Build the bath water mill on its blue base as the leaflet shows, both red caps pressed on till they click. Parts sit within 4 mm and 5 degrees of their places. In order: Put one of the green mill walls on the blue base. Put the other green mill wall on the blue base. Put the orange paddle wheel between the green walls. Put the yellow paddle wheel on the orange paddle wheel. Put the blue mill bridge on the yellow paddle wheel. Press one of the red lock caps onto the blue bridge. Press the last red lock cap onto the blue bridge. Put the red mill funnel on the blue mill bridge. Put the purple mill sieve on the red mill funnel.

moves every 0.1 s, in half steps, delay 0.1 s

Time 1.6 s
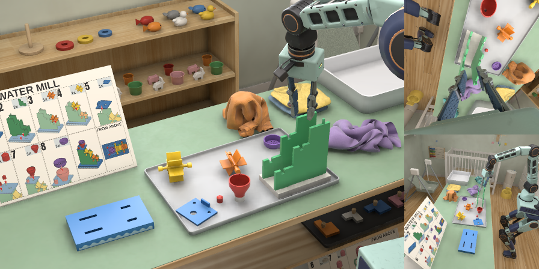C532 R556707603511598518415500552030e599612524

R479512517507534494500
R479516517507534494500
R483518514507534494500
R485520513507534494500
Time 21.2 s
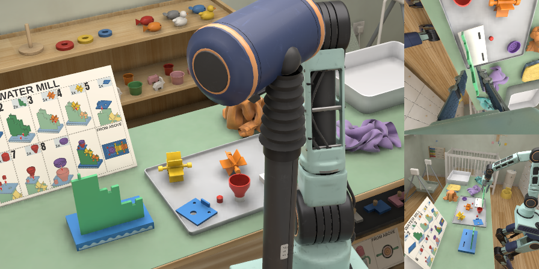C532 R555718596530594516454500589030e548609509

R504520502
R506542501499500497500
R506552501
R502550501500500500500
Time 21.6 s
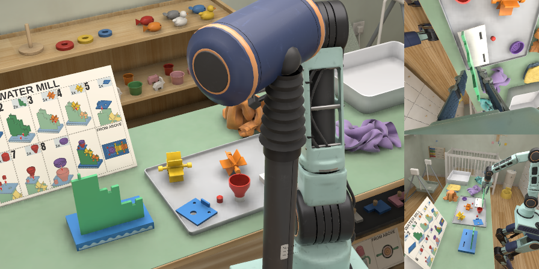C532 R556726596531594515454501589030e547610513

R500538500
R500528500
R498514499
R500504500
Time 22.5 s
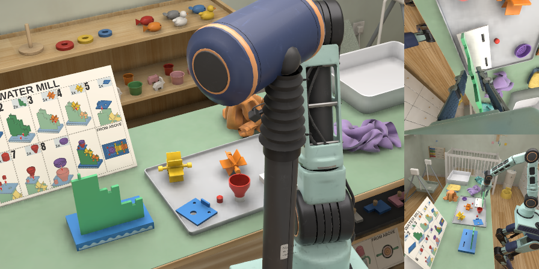C532 R556729596531594515454500589030e547611514

R500438500
R504446502
R508464502500500500500
R507492503
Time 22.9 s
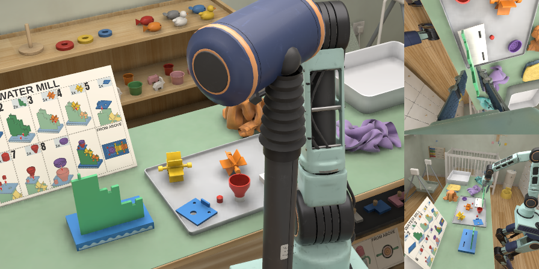C532 R557717596530594516454500589030e548609508

R504514500
hold
R500504500
hold
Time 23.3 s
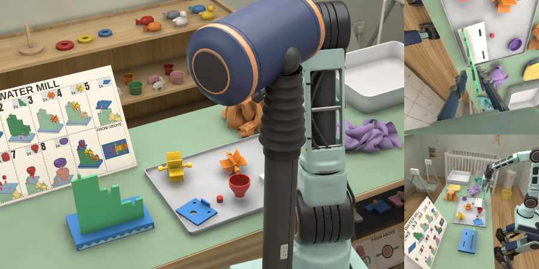C532 R558718596530594515454500589030e548609509

hold
R496520500
R489540499
R491550500
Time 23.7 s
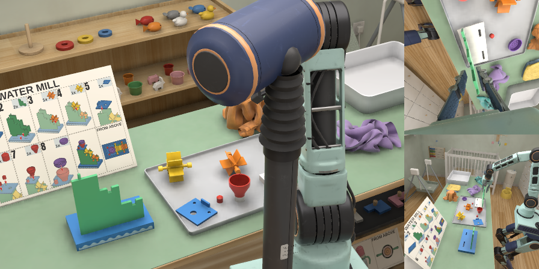C532 R557721596530594515454500589030e547610511

R496548498
R498538499
R500524500
R500512500
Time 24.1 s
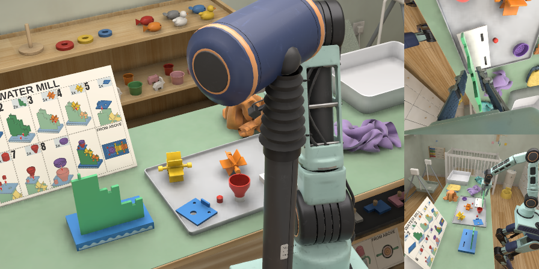C532 R556730596531594515454500589030e547611515

R500504500
hold
hold
R500500500500500500470
hold
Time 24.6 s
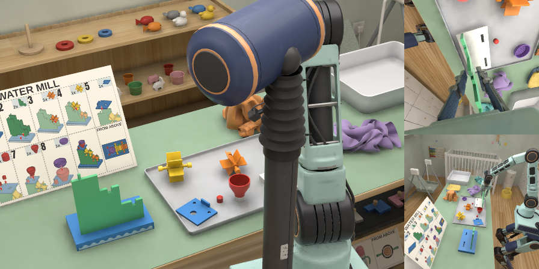C532 R556732596531594515454500589030e546611516

hold
hold
hold
hold
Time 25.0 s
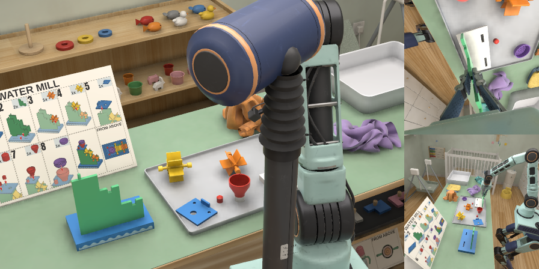C532 R556732596531594515454500589007e546611516

hold
hold
R500492500
R500480500
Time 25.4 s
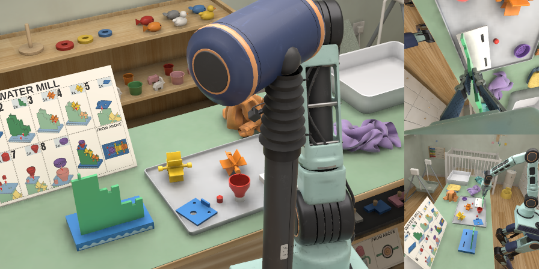C532 R556731596531594515454500589007e546611516

R501466498
R501454498
R500450500
R500456500
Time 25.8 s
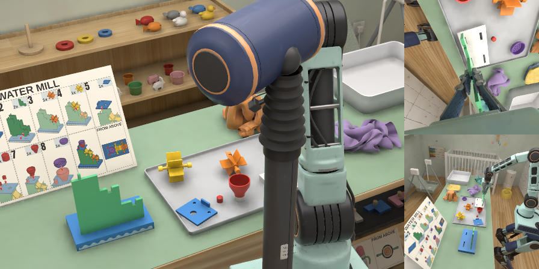C532 R556723596530594516454500589007e547610512

R500470500
hold
hold
hold
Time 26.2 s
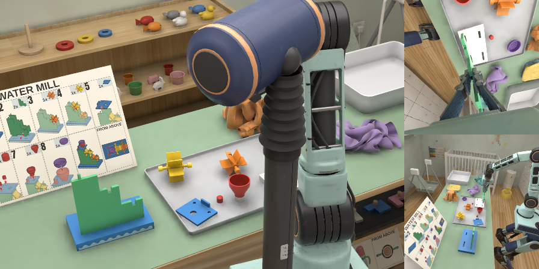C532 R556718596530594515454500589007e548609509

hold
R496480498500492500500
R488462497500484500500
R475456493500474500500
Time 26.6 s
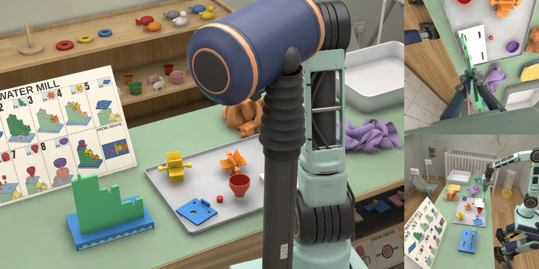C532 R555715596530594517450500587007e548609508

R461464493500466500500
R451472491500464500500
R448480489500464500500
R444486488498464499500
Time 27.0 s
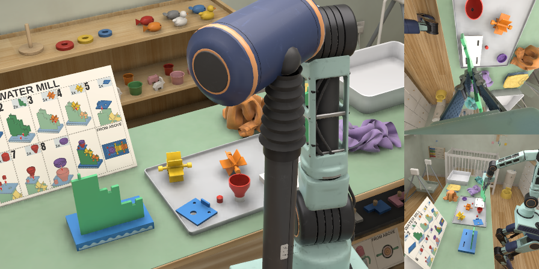C532 R546708594524594524430500571007e548607499

R444492488498464499500
R442496487500464500500
R442496487500462500500
R441498489500462500500
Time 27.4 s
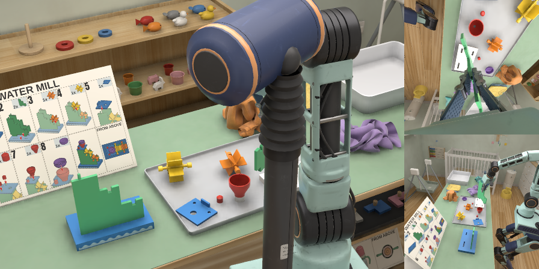C532 R534706591517594530413501549007e548607494

R441500489500464500500
R442498487500464500500
R442498487499464502500
R444498488499464502500
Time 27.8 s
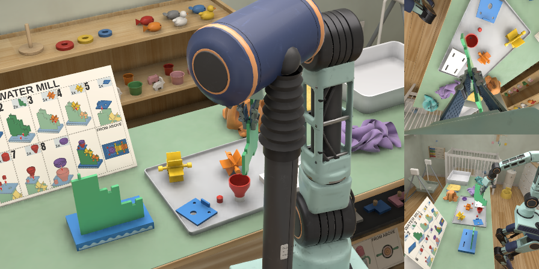C532 R521706588509594533403501523007e548607491

R442498487500462500500
R442498487500462500500
R442498487499462502500
R442498487499462502500
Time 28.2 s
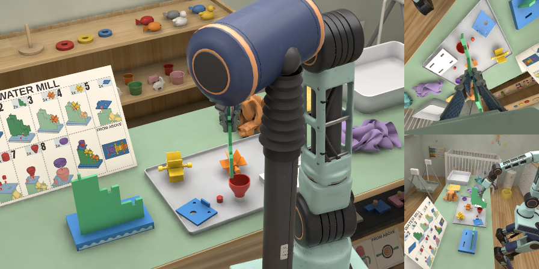C532 R508706586499594534400501494007e548606490

R442498487500464500500
R442498487500464500500
R441498489500462500500
R442498487502462501500
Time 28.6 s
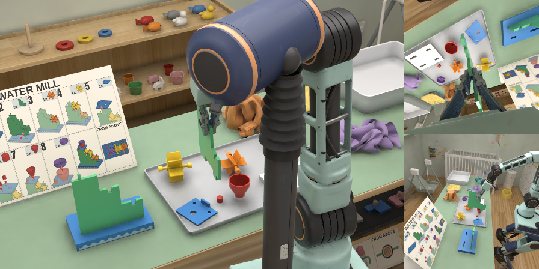C532 R493705582488594531407501462007e547607492

R442500487501464503500
R442498487499464502500
R442498487500464500500
R441498484500462500500
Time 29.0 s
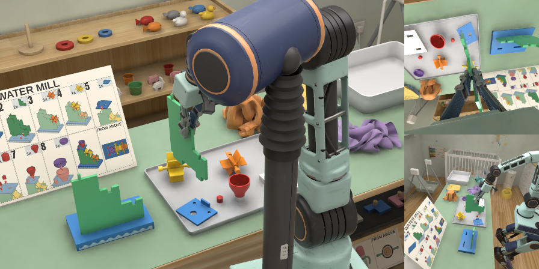C532 R480705580479594527421500438007e545607495

R443498485500462500500
R444498488500464500500
R442500487499464502500
R442498487499464502500
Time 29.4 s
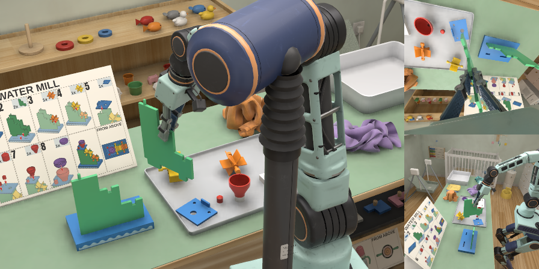C532 R469705577473594521439500421007e543608499

R442498487500464500500
R441498484500462500500
R442500487499462502500
R442504487499462502500
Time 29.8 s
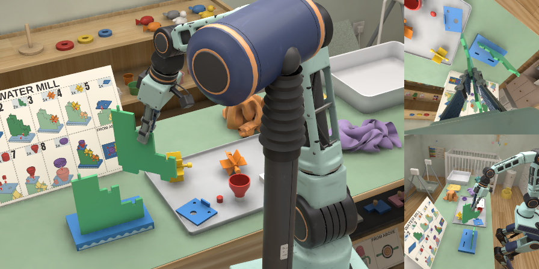C532 R457705574469594512464500407007e539609506

R444506488502464501500
R445510486502464501500
R445514486499462502500e478520547
R449522487499464502500e477524551
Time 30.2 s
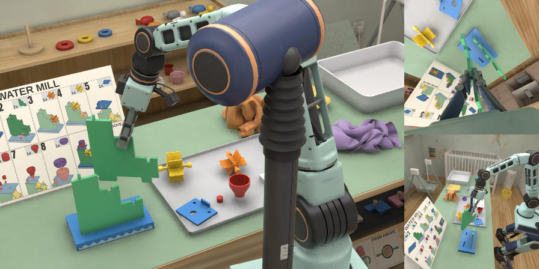C532 R442707570466594501496500400007e532614518

R452528489500464500500
R457534489500464500500
R464542492499464502500
R475548493499464502500
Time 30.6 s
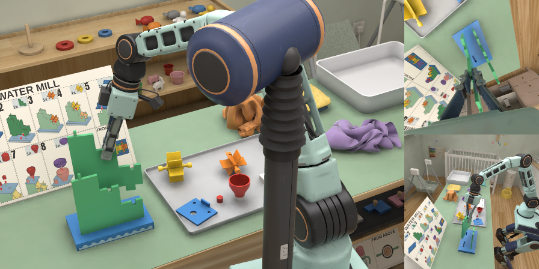C532 R433715568468594491524499403007e526621529

R485552495502466501500
R492544498502480501500
R496534498499492502500
R500516500
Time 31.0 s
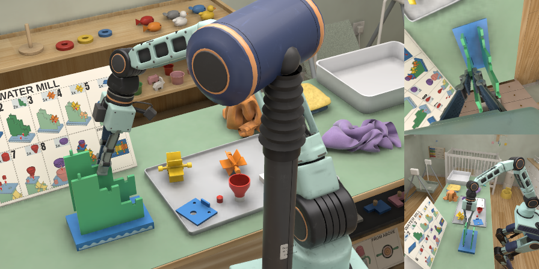C532 R431725568469594486540499408007e523626535

hold
hold
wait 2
R500504500
R500510500
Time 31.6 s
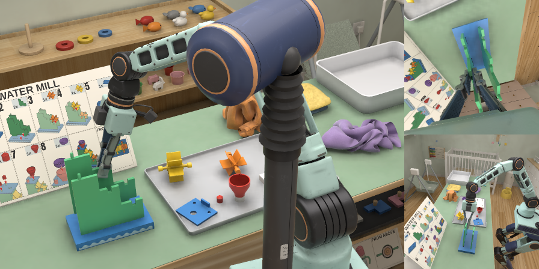C532 R431725568469594486540499408007e523626536

R500510500
R500508500
R500508500
R500510500
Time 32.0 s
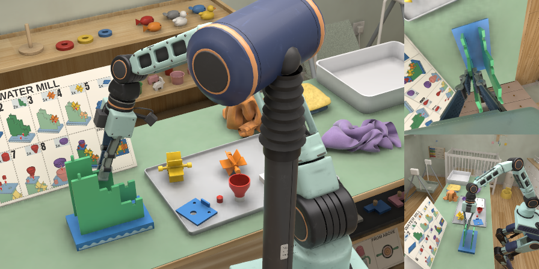C532 R431727568469594485540499408007e522627536

R500512500
R500514500
R500514500
R500514500
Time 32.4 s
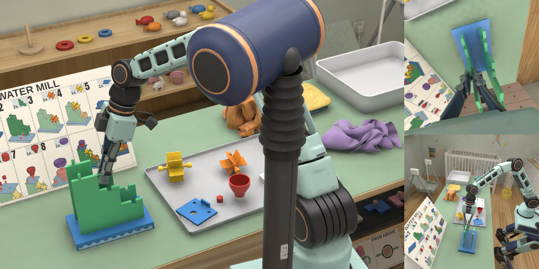C532 R431731568469594485540499408007e522628537

R500510500
hold
hold
R500504500501500498523
hold
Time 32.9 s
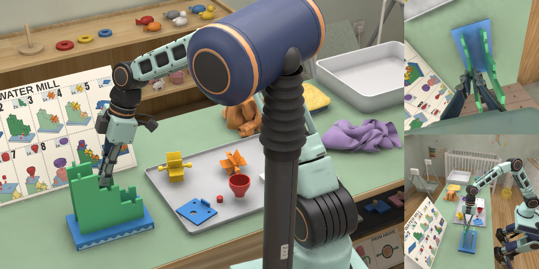C532 R431731568469594485540499408007e521628538

R500504500
R500500500500500500500
hold
hold
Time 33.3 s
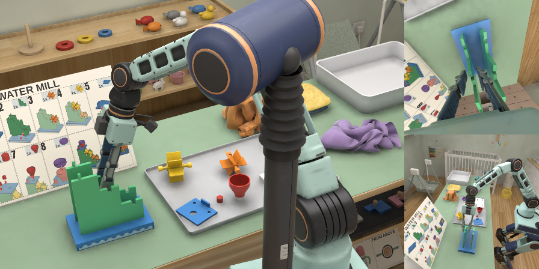C532 R431732568469594485540499408030e521628538

R500488500
R500470500
R500458500
R502456501
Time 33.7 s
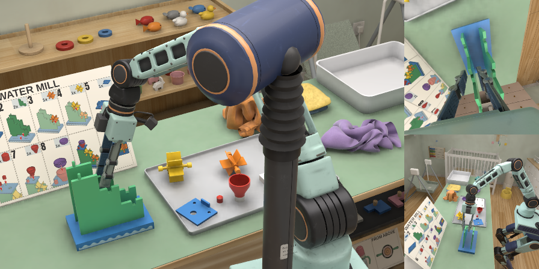C532 R431728568469594486540499408030e522626536

R512464508
R530480516502502496500
R552496530501504494500
R571510541502504492500
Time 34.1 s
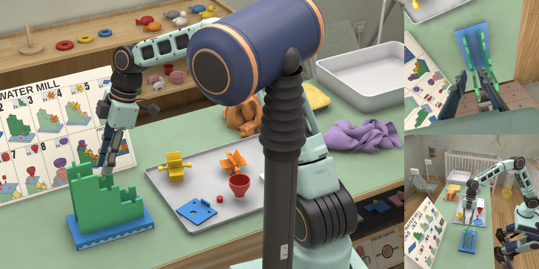C532 R435721570470595487539499408030e526624534

R583520549504504491540
R587520551505504489540
R589522552505504489540
R591524555505504489540
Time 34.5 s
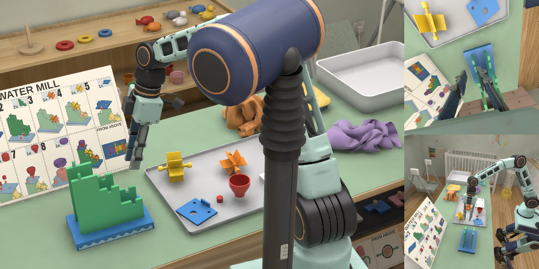C532 R451724579476596490537499407030e531623534

R590522554505506489540
R589522552503506488540
R589522552503504488540
R589524552506504487540
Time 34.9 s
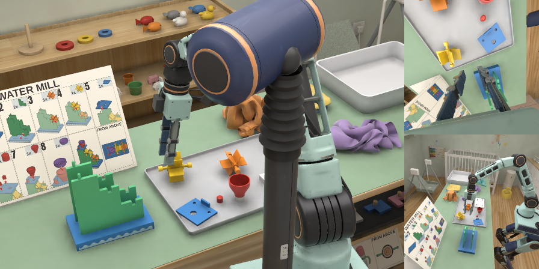C532 R474730592484598494533499405050e537623537

R590524552506506487540
R589522552503506488540
R588522553503506488529
R587522551505504489500
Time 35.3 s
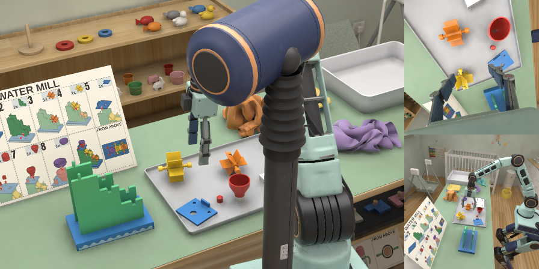C532 R494735604492600497529500404106e541624540

R577522544504504491500
R566524539504504491500
R547524528503502493500
R527524517502502496500
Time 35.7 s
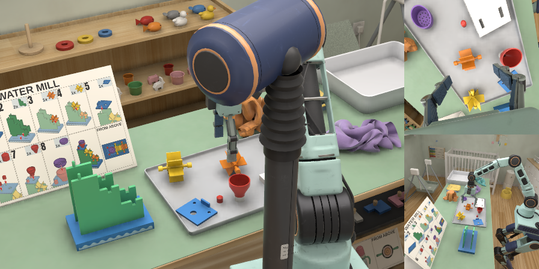C532 R509741613499600500526500403114e543627544

R514518508
R505510502501500498500
hold
hold
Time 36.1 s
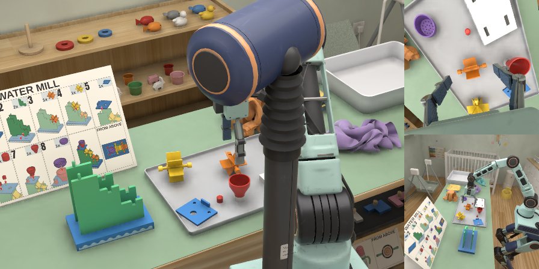C532 R512744615500600500526500403114e543628545

hold
R498516499
R498536499497500501500
R497544501
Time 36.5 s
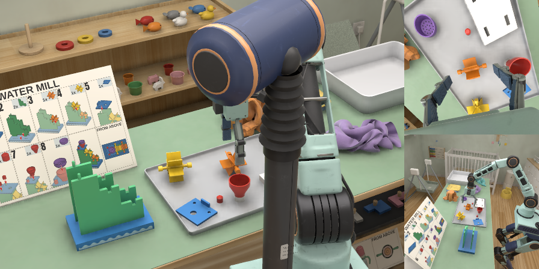C532 R512746615500600500526500403114e543630547

R499540502
R500530500
R500522500
R500512500
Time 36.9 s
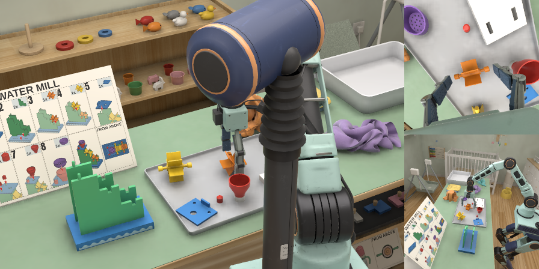C532 R512754615500600499526499403114e542633550

hold
hold
R500498500500500500460
R500498500500500500460
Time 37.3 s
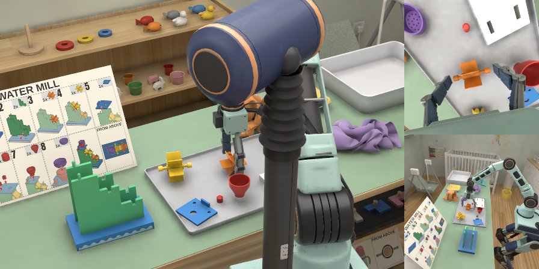C532 R512755615500600499526499403114e542633551

R500500500500500500460
R500500500500500500460
R500500500500500500460
R500500500500500500490
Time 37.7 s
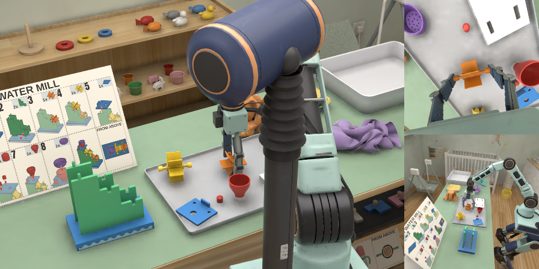C532 R512755615500600499526499403093e542633551

R500498500500500500490
R500484500500500500490
R500466500
R500454500
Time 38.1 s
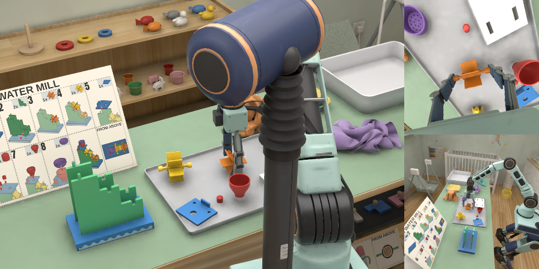C532 R512753615500600499526499403092e542632550

R500456500
R500472500
hold
R500500500
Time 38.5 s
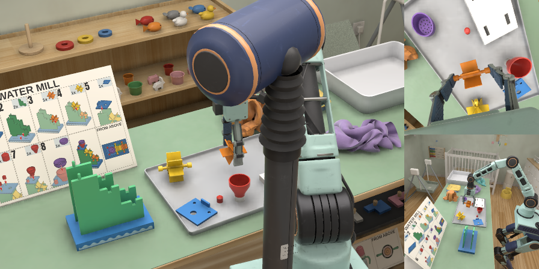C532 R512745615500600499526499403092e543629546

hold
R496498498
R487492490
R472486479500498500500
R454480466501496498500
